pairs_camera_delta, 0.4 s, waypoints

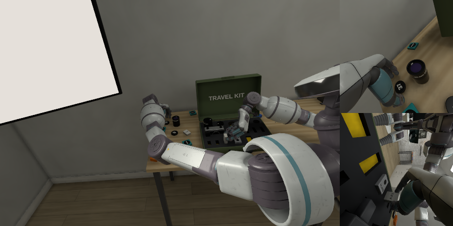R 337 132 1085, -69 61 39, -3 51 -86, 15, tips 22 33 153, 23 82 155, 9 56 78. L -30 47 1426, 15 84 53, -39 54 -75, 67, tips 22 -14 153, 34 -101 155, 9 -102 155. Base. Camera 1601, -14 -85 -51

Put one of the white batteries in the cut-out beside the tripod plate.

R: position x=+1 y=+4 z=+2 rotation rx=+0.1 ry=-0.1 rz=+0.2 grip=-15 thumb thumb_x=+2 thumb_y=+18 thumb_z=-4 index index_x=+3 index_y=-18 index_z=-5 middle middle_x=+0 middle_y=+0 middle_z=+0 | L: position x=+0 y=+0 z=+0 grip=-1 thumb thumb_x=+0 thumb_y=+0 thumb_z=+0 index index_x=+0 index_y=+0 index_z=+0 middle middle_x=+0 middle_y=+1 middle_z=+0 | base forward=+0 left=+0 turn_left=+0.0
